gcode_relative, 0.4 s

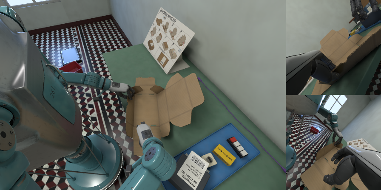R 358 -239 901, 3 14 -99, 22 96 14, 49, tips 15 14 124, 21 79 125, 4 79 125. L 405 24 848, 38 -18 -91, -82 39 -42, 0, tips 15 -37 125, 22 -51 126, 4 -53 125. Base. Camera 279 -422 1467, 26 55 -79, 89 -45 -2

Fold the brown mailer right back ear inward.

T1 G91 G1 X0.0 Y0.0 Z0.0 A0.0 B0.0 C0.0 S49.3
T2 G91 G1 X-11.6 Y3.5 Z2.1 A2.7 B6.2 C3.6 S0.0
T2 M100 (thumb) 2.2 -14.9 -6.9
T2 M100 (index) -0.8 8.3 -4.4
T2 M100 (middle) 0.0 4.2 -2.0
